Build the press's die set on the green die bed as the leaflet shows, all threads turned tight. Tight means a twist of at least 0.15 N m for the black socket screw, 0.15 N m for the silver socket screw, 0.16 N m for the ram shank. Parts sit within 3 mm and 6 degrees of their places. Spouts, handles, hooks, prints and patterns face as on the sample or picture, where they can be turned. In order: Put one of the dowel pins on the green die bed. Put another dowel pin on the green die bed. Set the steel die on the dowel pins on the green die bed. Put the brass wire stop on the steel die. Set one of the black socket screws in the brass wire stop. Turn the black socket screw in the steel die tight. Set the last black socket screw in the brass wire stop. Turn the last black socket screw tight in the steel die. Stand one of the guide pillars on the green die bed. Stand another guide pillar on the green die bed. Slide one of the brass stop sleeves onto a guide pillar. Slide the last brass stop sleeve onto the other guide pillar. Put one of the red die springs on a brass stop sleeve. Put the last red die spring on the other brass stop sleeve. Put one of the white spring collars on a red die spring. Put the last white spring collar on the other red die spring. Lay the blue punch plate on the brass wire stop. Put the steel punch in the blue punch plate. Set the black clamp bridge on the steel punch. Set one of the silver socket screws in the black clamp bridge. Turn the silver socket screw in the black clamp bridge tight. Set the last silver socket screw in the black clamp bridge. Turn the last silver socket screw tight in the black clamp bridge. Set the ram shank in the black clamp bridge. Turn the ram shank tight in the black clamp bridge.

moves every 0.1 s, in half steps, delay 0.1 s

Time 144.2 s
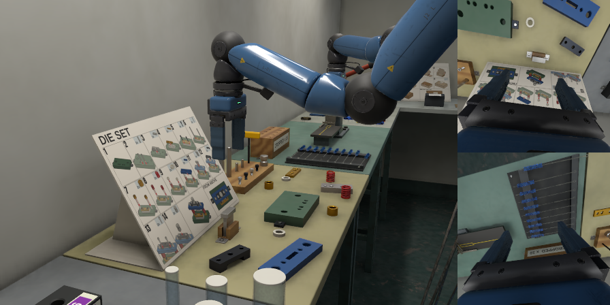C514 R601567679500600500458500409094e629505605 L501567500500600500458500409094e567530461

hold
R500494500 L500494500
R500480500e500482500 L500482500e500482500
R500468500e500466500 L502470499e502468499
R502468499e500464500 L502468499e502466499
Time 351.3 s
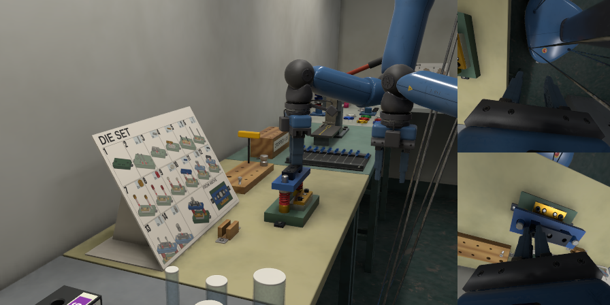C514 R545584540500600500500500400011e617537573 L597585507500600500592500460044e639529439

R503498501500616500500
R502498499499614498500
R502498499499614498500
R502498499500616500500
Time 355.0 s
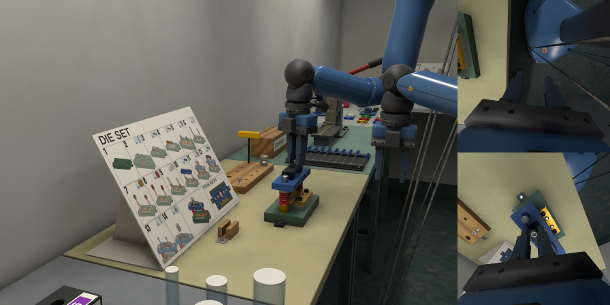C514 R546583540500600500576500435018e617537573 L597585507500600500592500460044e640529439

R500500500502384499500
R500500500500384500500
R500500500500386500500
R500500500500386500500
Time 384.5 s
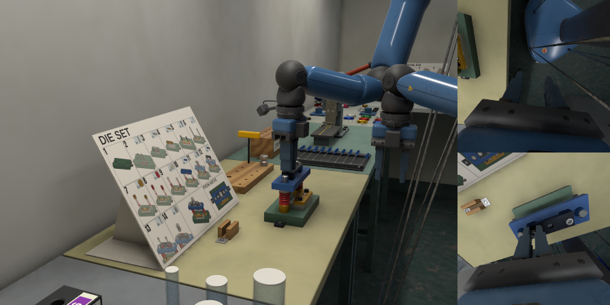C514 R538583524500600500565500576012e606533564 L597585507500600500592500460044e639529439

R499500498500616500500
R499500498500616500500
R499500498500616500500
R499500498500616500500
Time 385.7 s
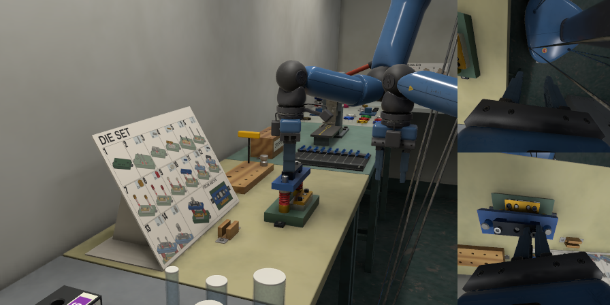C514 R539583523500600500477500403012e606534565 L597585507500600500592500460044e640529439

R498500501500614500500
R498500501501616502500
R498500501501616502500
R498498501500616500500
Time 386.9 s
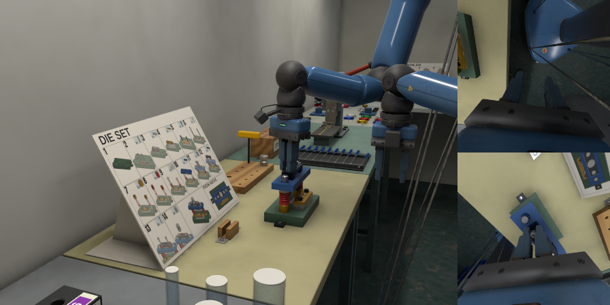C514 R538583523500600499433500574012e607534565 L597585507500600500592500460044e639529439

R501498502502486499510
R501498502502466499506
R501498502500432500500
R500498500500402500500
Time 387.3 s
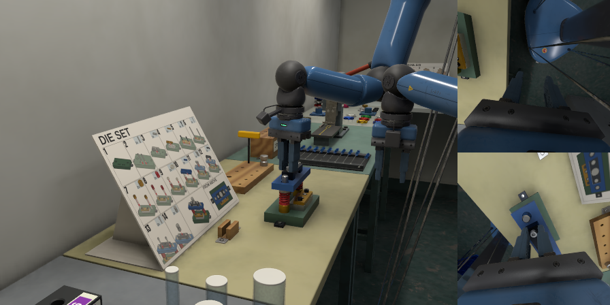C514 R538583524500600500420500560022e606533565 L597585507500600500592500460044e639529439

R500500500500388500500
R500500500500384500500
R500500500500384500500
R500500500500384500500
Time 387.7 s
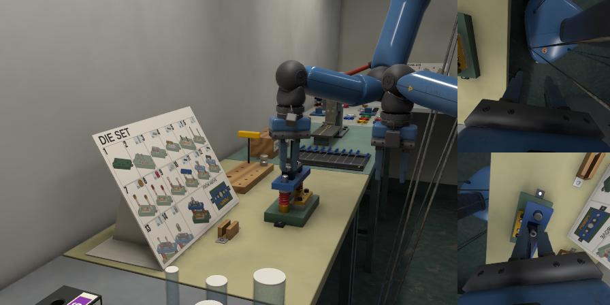C514 R538583524500600500402500480018e606533565 L597585507500600500592500460044e640529439

R500500500500384500500
R500500500500386500500
R500500500500386500500
R502500499500384500500
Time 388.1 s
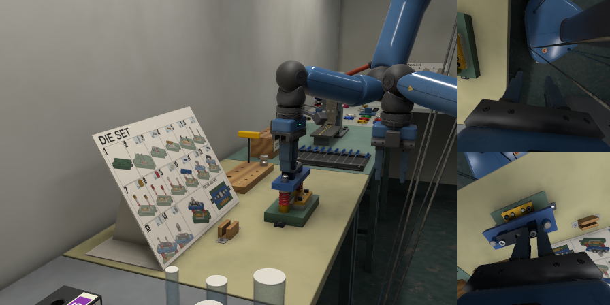C514 R538583524500600500454500411018e606533565 L597585507500600500592500460044e640529439

R502498499500384500500
R500498500500384500500
R500500500500384500500
R500500500500386500500
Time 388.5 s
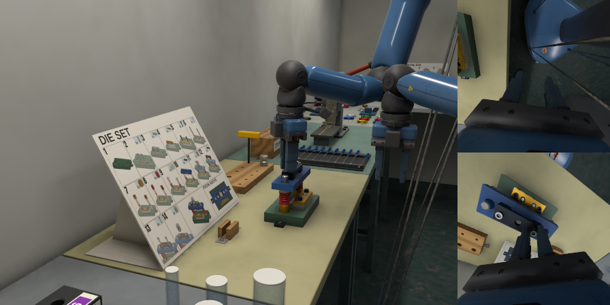C514 R538583523500600500540500408018e607534565 L597585507500600500592500460044e640529439

R500500500500386500500
R500500500500384500500
R500500500500384500500
R501498502500384500500
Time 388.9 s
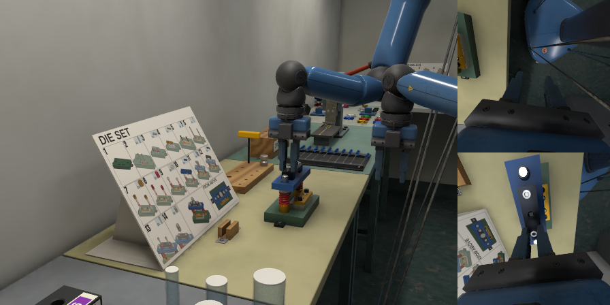C514 R538583523500600500596500473018e606534565 L597585507500600500592500460044e640529439

R501498502501386502500
R500500500501384502500
R500500500500384500500
R500500500500386500500
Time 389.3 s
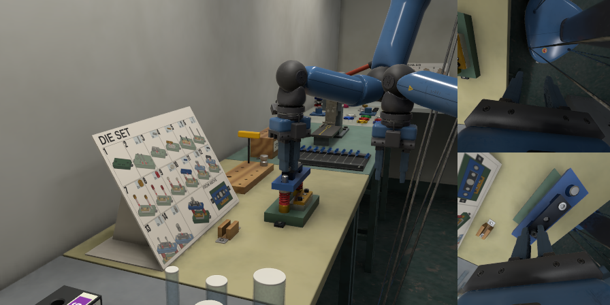C514 R538583524500600500581500558018e607534565 L597585507500600500592500460044e640529439

R500500500500386500500
R500500500500394500482
R500498500500446500500
R500498500500510500500
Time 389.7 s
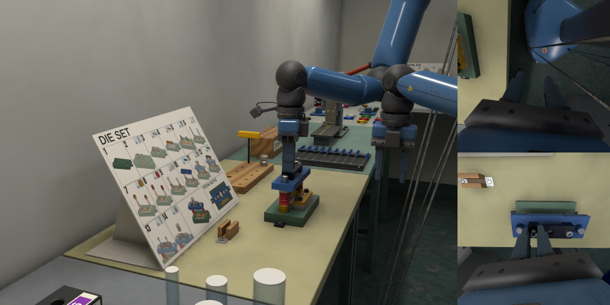C514 R538583524500600500516500599018e606534565 L597585507500600500592500460044e640529439

R500500500500564500500
R500500500500598500500
R500500500500612500500
R500500500500616500500
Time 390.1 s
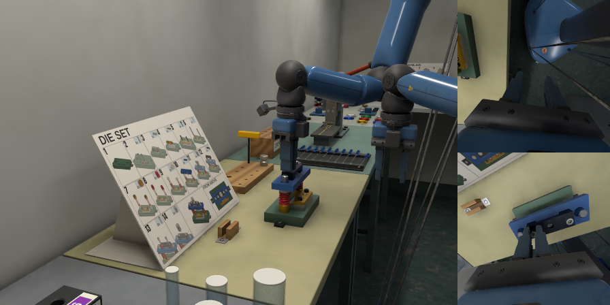C514 R538583524500600500565500576012e606533565 L597585507500600500592500460044e639529439

R500500500500616500500
R499500498500616500500
R499500498500614500500
R499500498500614500500
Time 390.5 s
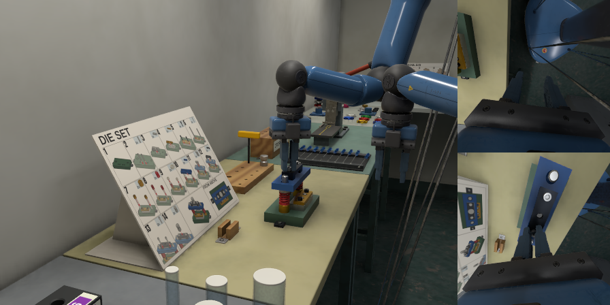C514 R538583524500600500600500498012e606534565 L597585507500600500592500460044e640529439

R499500498500616500500
R499500498500616500500
R499500498500616500500
R497500499500616500500
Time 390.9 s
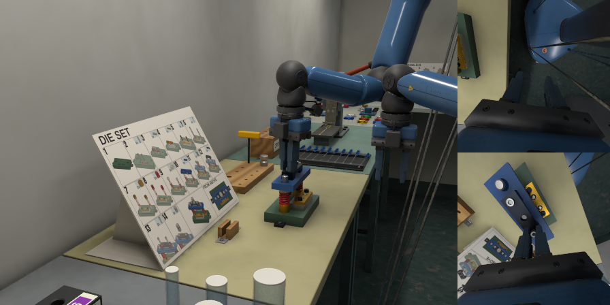C514 R539583524500600500561500421012e607534565 L597585507500600500592500460044e640529439

R497500499500614500500
R497500499500614500500
R497500499500616500500
R497500499500616500500
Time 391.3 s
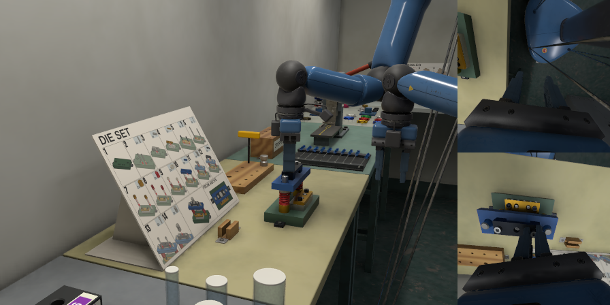C514 R539583524500600500478500402012e606533565 L597585507500600500592500460044e640529439

R498500501500616500500
R498498501501614502500
R498498501501614502500
R498498501500616500500
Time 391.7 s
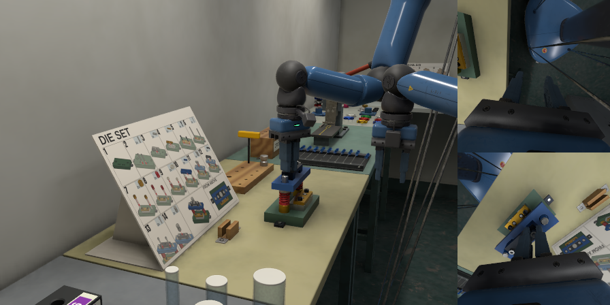C514 R539583523500600500410500455012e606534565 L597585507500600500592500461044e640530439

R498498501500616500500
R498498501500616500500
R498498501500616500500
R501498502501608502500
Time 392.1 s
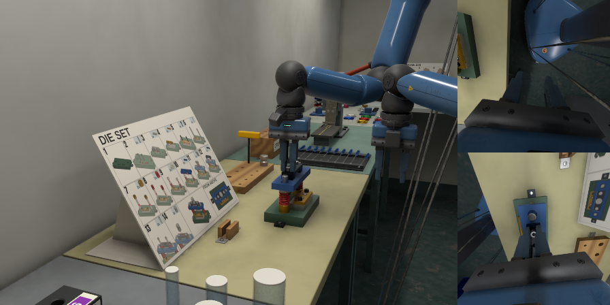C514 R538583523500600500409500542012e606533565 L597585507500600500592500460044e640529439

R501498502501566502500
R501498502500522500500
hold
hold
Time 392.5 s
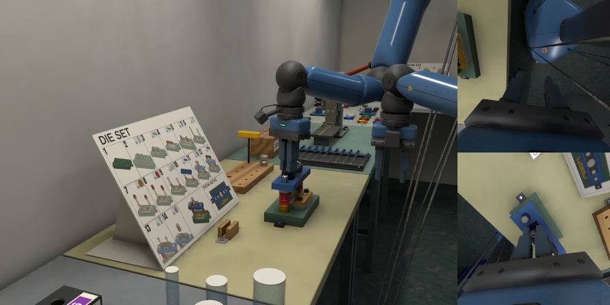C514 R538583523500600500433500575012e606534565 L597585507500600500592500460044e639529439

R501498502500486500510
R501498502500466500506
R501498502500432500500
R501498502500400500500
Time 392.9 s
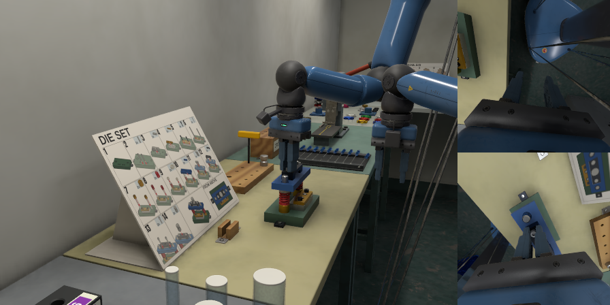C514 R538583523500600500421500561015e606534565 L597585507500600500592500460044e639529439

R500500500500386500500
R500500500500384500500
R500500500500386500500
R500500500500386500500
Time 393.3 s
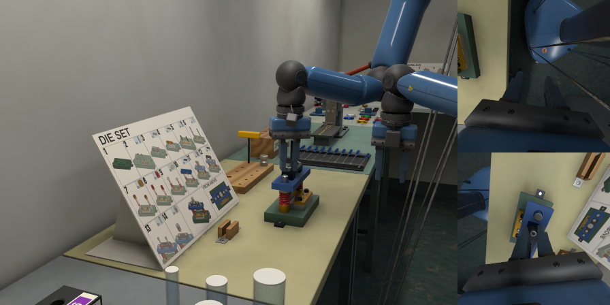C514 R538583524500600500402500479018e606533565 L597585507500600500592500460044e640529439

R500500500500384500500
R500500500500384500500
R500500500500386500500
R500498500500384500500
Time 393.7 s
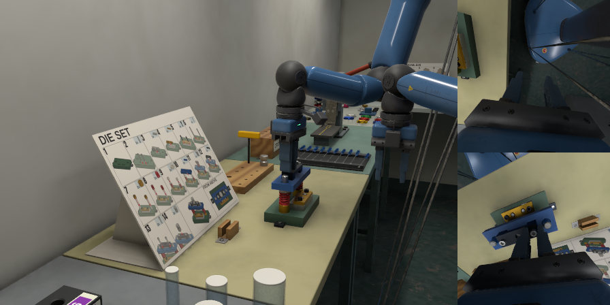C514 R538583524500600500454500411018e606534565 L597585507500600500592500460044e639529439

R500498500500384500500
R502500499500384500500
R502500499500384500500
R500500500500386500500
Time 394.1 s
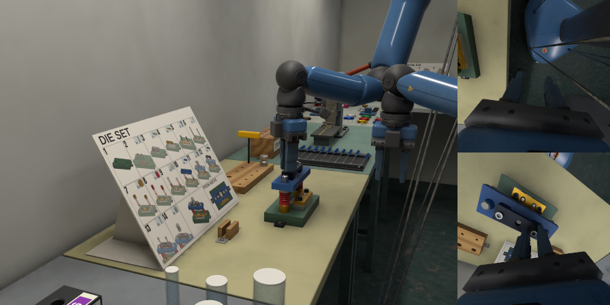C514 R538583524500600500540500409018e606534565 L597585507500600500592500460044e640529439

R500500500500386500500
R500500500500384500500
R500498500500384500500
R500498500500384500500
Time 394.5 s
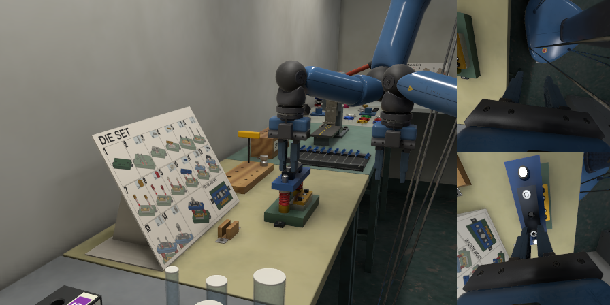C514 R538583524500600500596500473018e606534565 L597585507500600500592500460044e640529439

R500500500500384500500
R500500500500384500500
R500500500500386500500
R500500500500386500500
